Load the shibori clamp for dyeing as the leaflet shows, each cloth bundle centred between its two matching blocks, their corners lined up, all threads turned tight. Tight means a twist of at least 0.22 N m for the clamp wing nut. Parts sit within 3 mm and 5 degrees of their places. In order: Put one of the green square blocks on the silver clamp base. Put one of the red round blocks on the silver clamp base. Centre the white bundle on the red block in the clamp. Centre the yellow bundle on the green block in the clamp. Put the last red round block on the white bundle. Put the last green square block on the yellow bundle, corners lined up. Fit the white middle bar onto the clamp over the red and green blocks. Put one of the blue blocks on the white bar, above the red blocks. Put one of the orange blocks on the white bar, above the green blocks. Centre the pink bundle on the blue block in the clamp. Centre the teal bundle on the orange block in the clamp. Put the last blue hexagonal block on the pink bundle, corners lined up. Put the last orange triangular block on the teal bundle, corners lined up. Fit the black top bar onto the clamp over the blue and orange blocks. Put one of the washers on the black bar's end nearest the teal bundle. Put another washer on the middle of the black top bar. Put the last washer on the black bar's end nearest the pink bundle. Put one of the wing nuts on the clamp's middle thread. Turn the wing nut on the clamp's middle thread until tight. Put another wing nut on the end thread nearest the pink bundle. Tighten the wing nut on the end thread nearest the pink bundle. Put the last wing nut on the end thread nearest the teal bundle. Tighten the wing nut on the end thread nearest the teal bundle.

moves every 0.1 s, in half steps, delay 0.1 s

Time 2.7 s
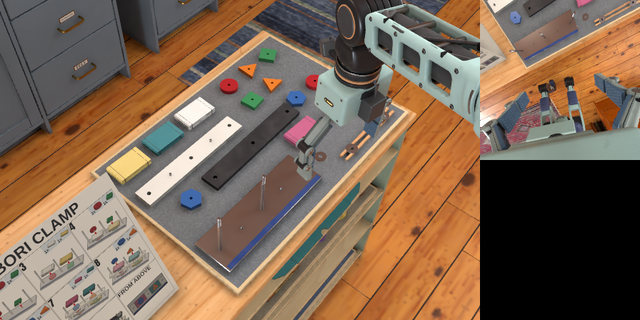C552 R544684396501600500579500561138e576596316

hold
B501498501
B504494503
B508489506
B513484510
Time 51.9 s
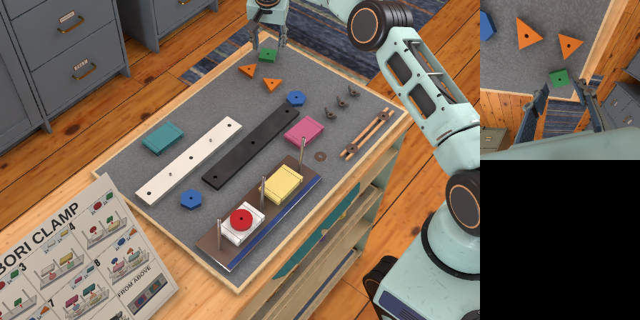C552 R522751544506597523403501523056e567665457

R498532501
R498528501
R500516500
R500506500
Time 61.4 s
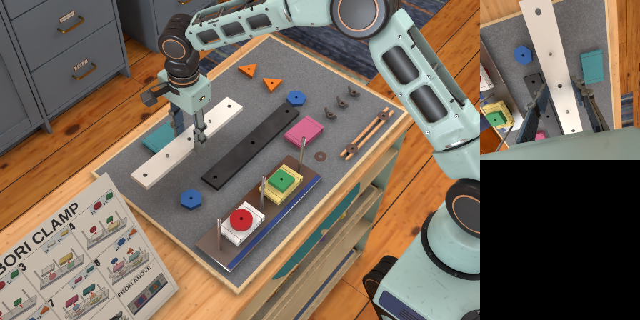C552 R476738454500600500424500565049e551633429

R548414458
R564434446
R575456434
R583472430
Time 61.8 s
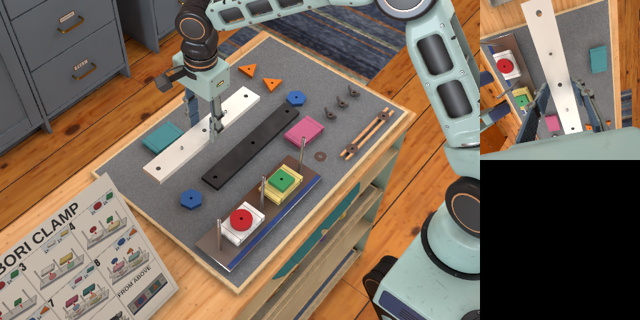C552 R487721445499600501424499565049e562618421

R586480427
R584482425
R584490425
R580502432
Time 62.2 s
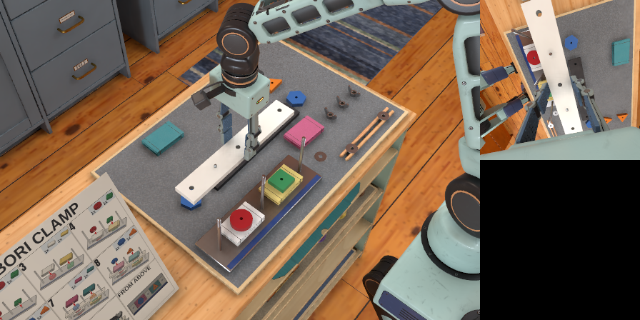C552 R505717429499600501424499565049e577604408

R558522452
R531536473
R511528491
R503510497
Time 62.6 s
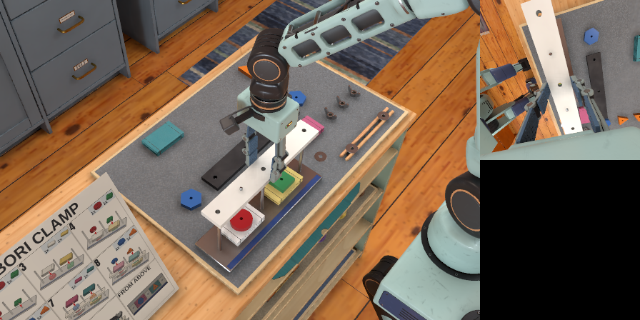C552 R515722420500600500424500565049e584600399

hold
hold
R498506499
R497512497502500499500
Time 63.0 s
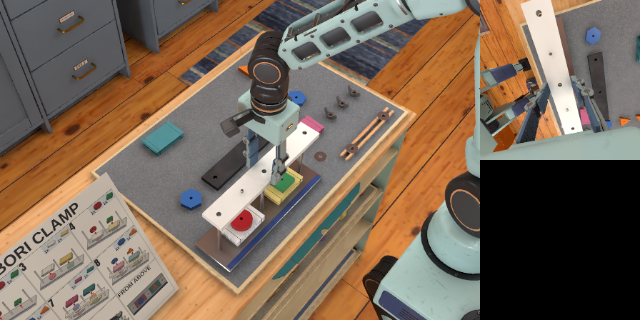C552 R516723419500600500424500565049e583600399

R497514497
R498510499
R498506499
hold
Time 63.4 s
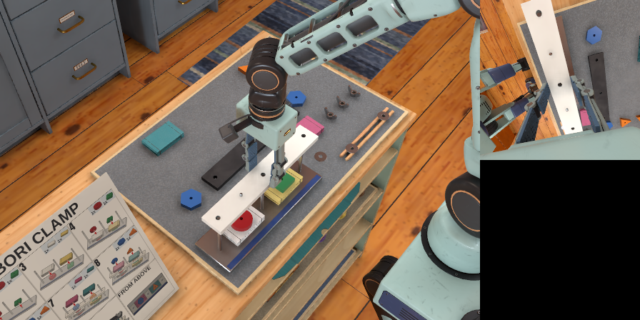C552 R515725419501600501424500565049e581601401

hold
hold
R501518498
R501538498
R498552499
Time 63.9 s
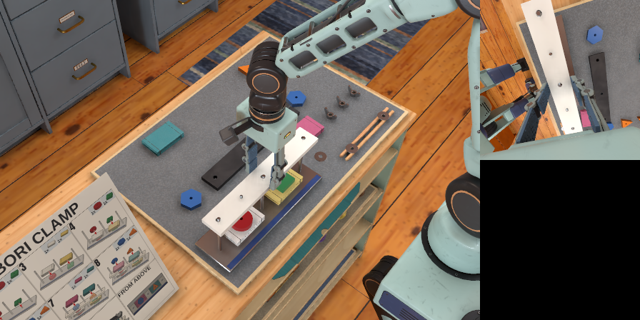C552 R515728419501600501424500565049e581601402

R498552499e475520535
R498552499
R498550499
R498538499
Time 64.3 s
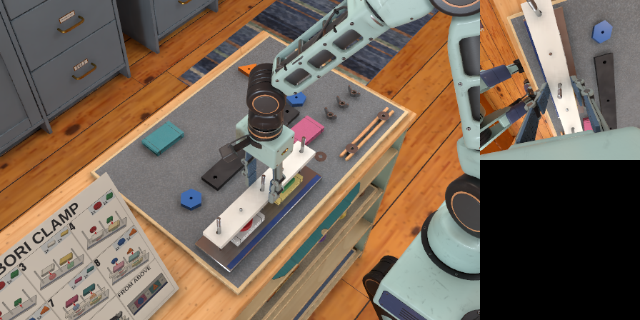C552 R515740419501600501424500565049e575605408

R500524500
R500510500
hold
hold
R500490500
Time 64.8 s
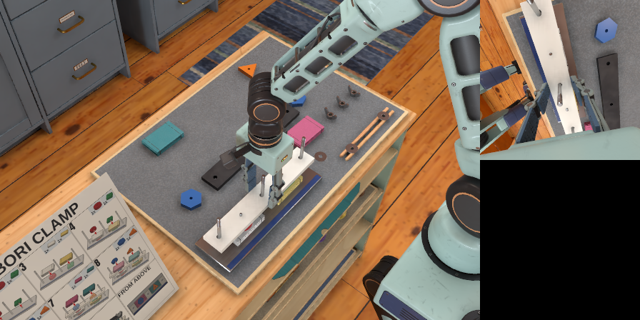C552 R515743419501600501424500565049e572607411

R498470499
R498452499
R498446499
R498446499
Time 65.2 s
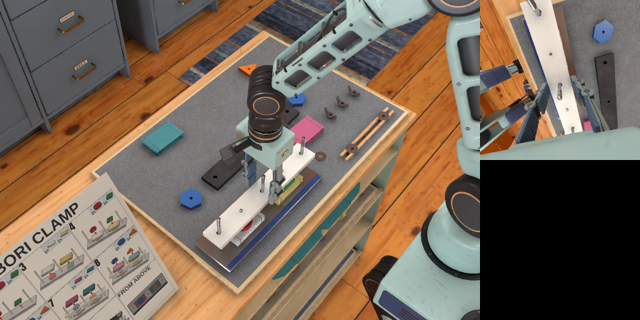C552 R515738419501600501424500565049e575605408

R498446499
R498450499
R498456499
R498472499
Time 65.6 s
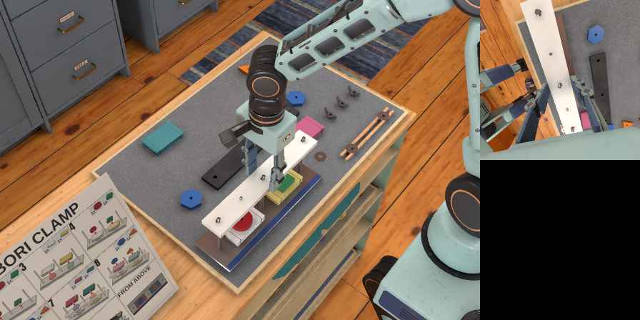C552 R515727419501600501424500565049e581601403

hold
hold
hold
R499502498500502500500
R497508497
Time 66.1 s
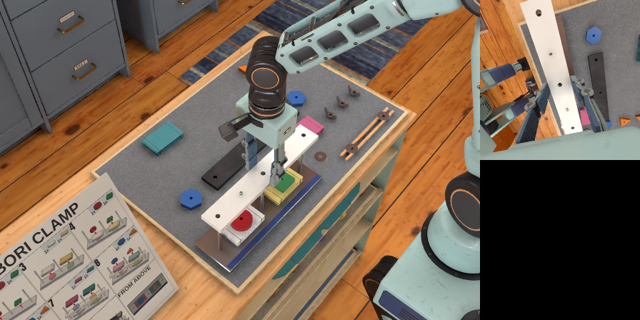C552 R515724419501600501424500565049e582601401

R497510497
R497510497500500500500
hold
R497502497
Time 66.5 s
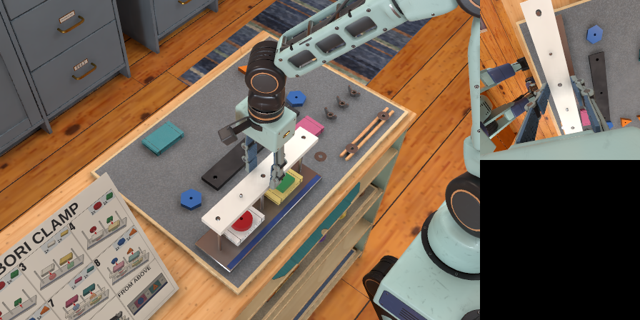C552 R515726419502600502424500566049e581601402

hold
hold
R497518497
R497538497
R497552497
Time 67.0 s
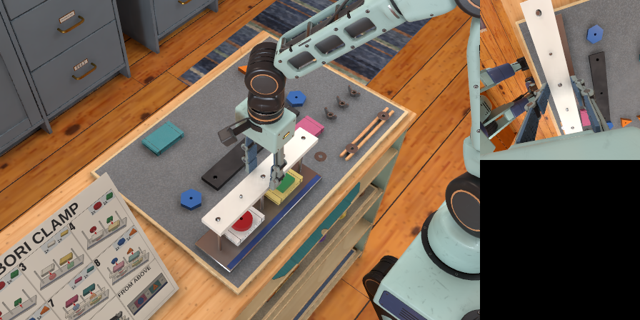C552 R515728419502600502424500566049e580602403

R497554497
R497554497
R497552497
R497540497
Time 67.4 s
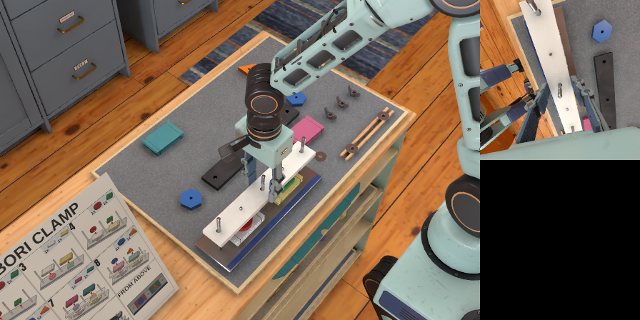C552 R515739419502600502424500565049e574606408

R497526497
R497516497
hold
hold
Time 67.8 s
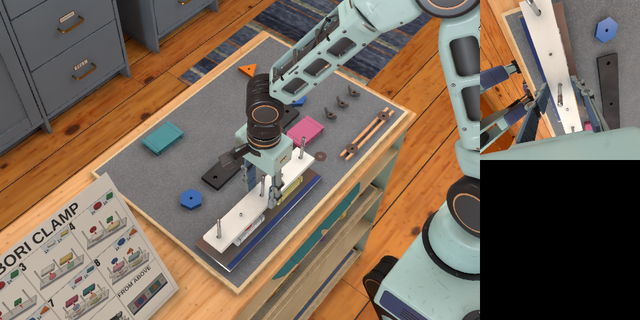C552 R515744419502600502424500565049e571607410

R497498497
R497478497
R497456497
R497446497
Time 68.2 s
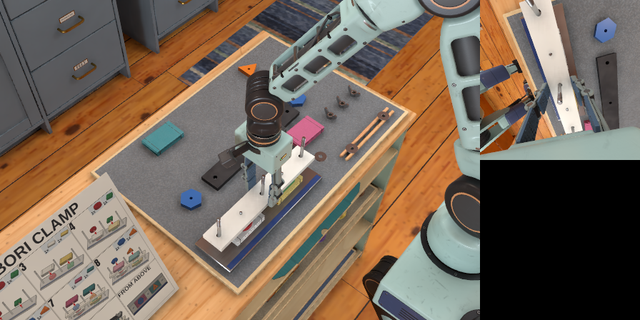C552 R515741419502600502424500566049e572607409

R497446497
R497446497
R497448497
R497456497
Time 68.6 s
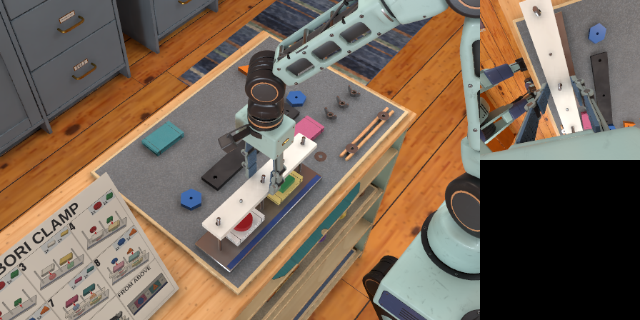C552 R515730419502600502425500566049e578603404

R497472497
hold
hold
hold
R495502496499502502500
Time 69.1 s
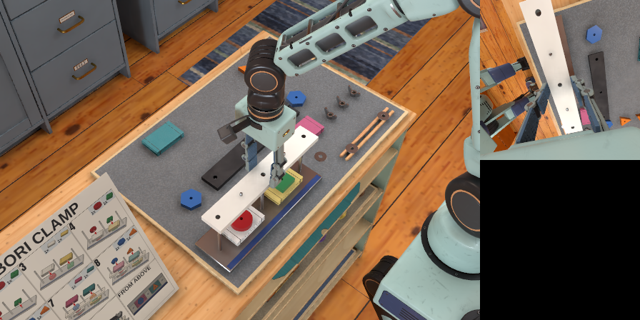C552 R515725419502600502425500566049e581601401

R493506496
R490506497
R490504497
R490504497
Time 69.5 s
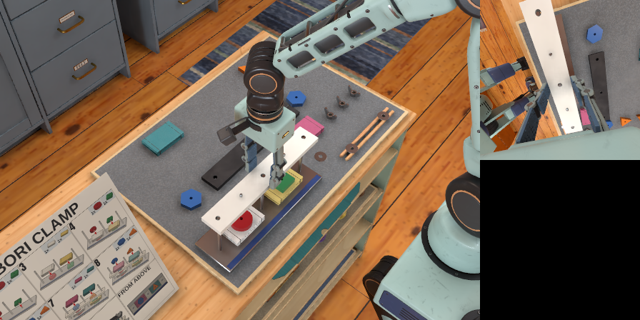C552 R515726419502600502425500566049e580601402

hold
R489502495
R490500493
R490500491
R493500490
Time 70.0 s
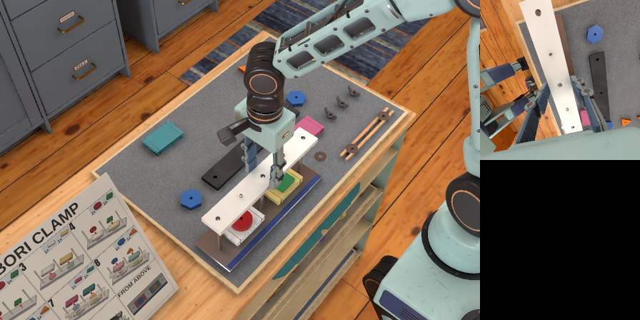C552 R515726419502600502424500566049e580601402

R495500490
R496500491
R496500493
R497500495
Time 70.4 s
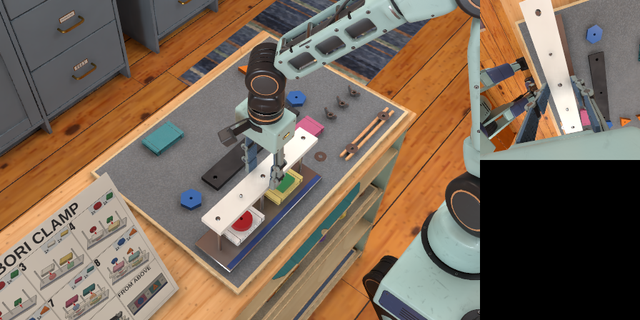C552 R515726419502600503425499566049e581601402

hold
R495500496
R494500498
R492502498
R493504496
R493504494
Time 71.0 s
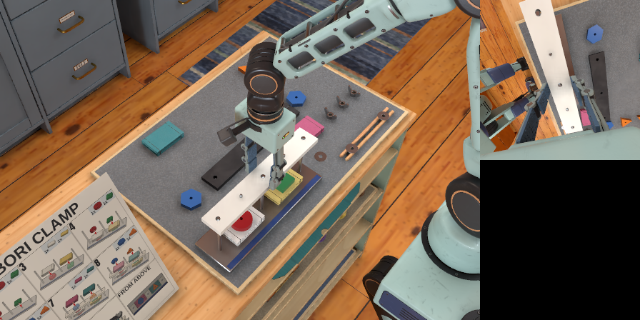C552 R515727419502600502425500566049e580601402

R493504494
hold
hold
hold
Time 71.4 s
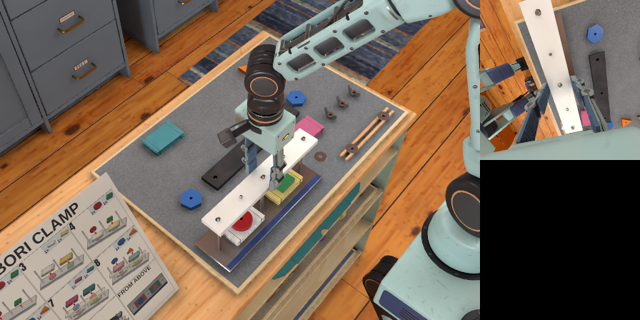C552 R515727419502600503425500566049e580602402

R493518494
R493538494
R493552494498502501500
R493556496
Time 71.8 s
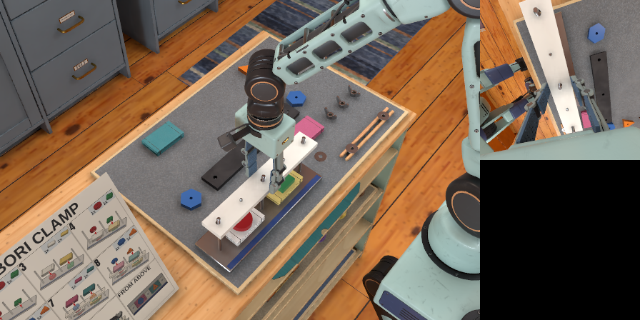C552 R515731419502600503425500566049e578603404

R493556496
R493550496
R493540494
R493526496
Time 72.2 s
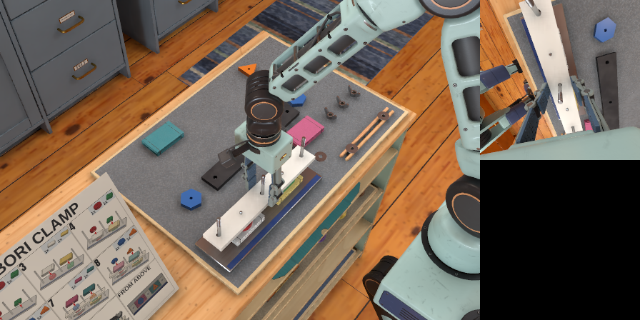C552 R515743419503600502425500566049e571607410

R493522496
hold
R495518496
hold
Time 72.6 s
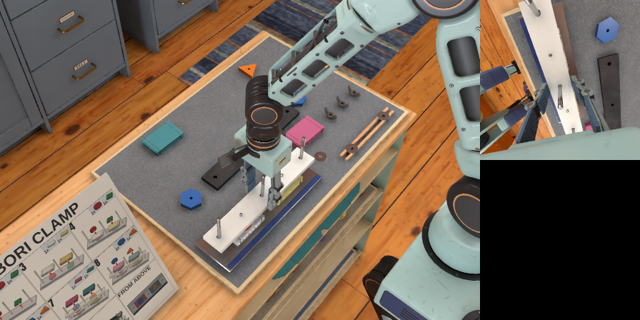C552 R515744419502600502425500566049e570608410

R495512496
R495496496
R495476496
R495456496
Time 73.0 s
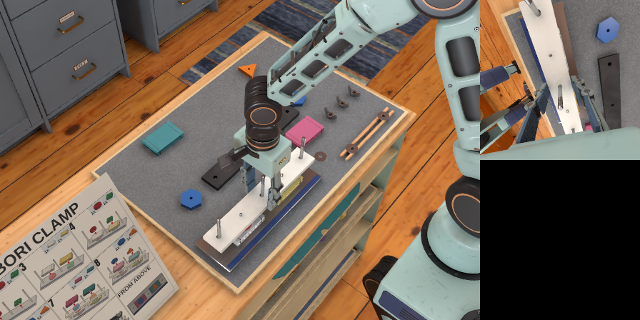C552 R515744419503600502425501566049e570608410

R495446496
R494446498
R494446498
R495448496
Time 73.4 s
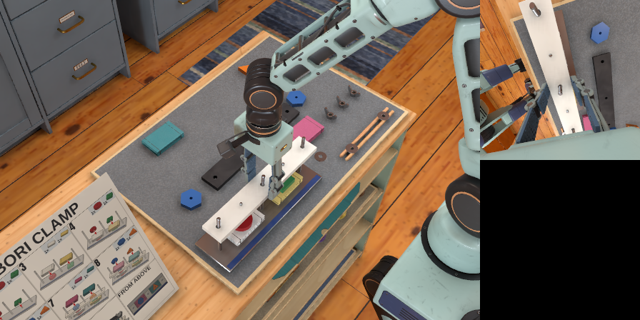C552 R515734419502600502425501566049e576604406

R495454496
R495472496
hold
hold
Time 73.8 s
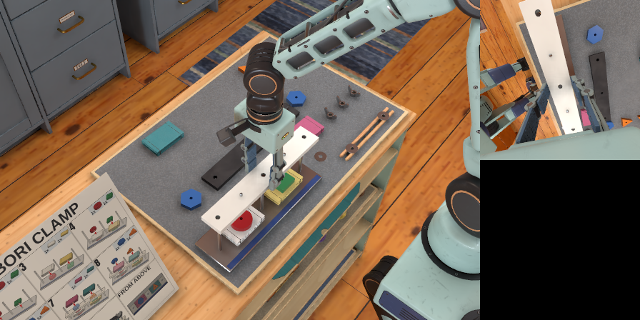C552 R515726419502600502425500566049e580601402

R492500498
R490502497
R488504497
R488506497
R488504497
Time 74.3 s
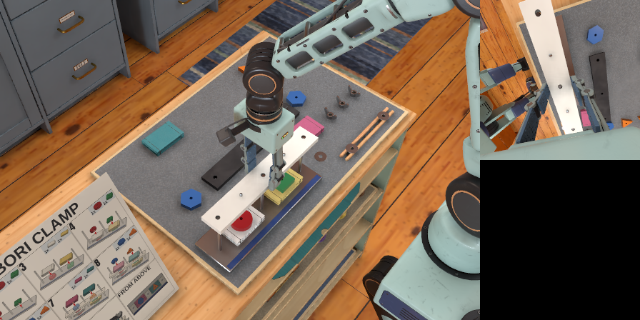C552 R515727419502600501425501566049e580602403

R488504497
R487502494
R488502492
hold
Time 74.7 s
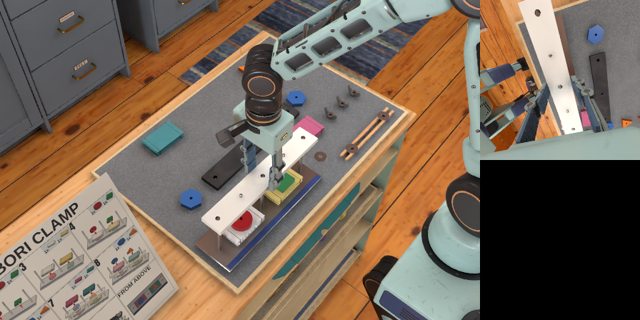C552 R515727419503600502425501566049e579602403

R490502491
R493502490
R495502490
R496502493
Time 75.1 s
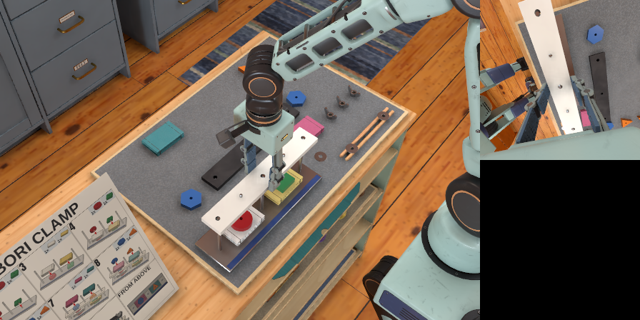C552 R515727419502600503425500566049e579602402

R495500494
R495500496
R494500498
R492500500499502502500
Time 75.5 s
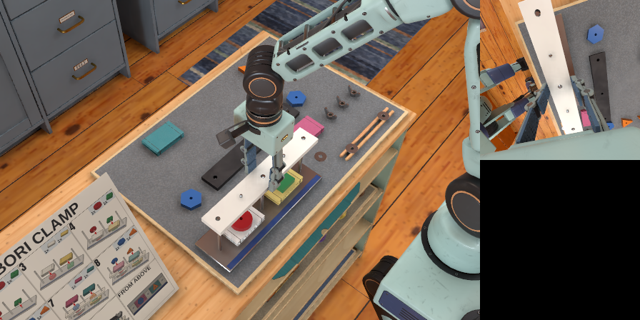C552 R515728419503600502425500566049e579602402

R490500499
R490502497
R491504495
R492504493
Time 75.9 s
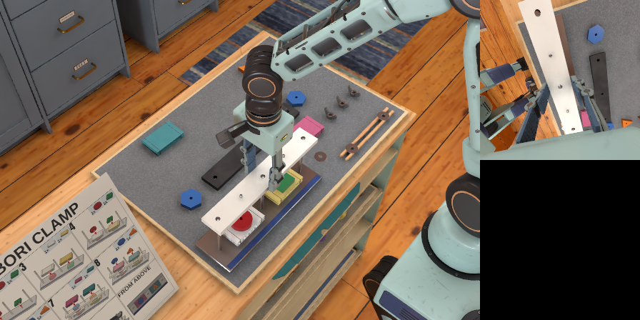C552 R515728419503600502425501566049e579602403

hold
hold
R491520495
R491540495
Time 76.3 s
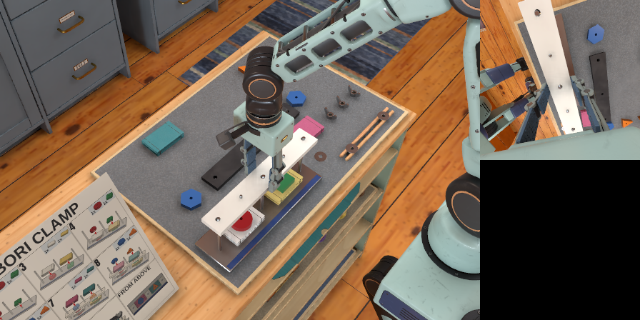C552 R515729419503600503425500566049e579602403

R491552495
R493556496
R491554495
R491552495e473524530
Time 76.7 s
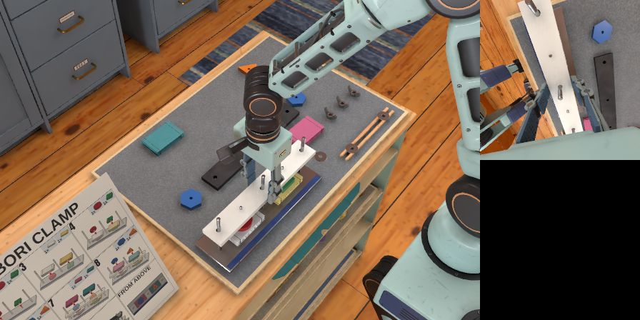C552 R515740419503600503425500566049e573605407

R491540495e478520525
R493526496e485512514
R493520496e490508507
Re490508505
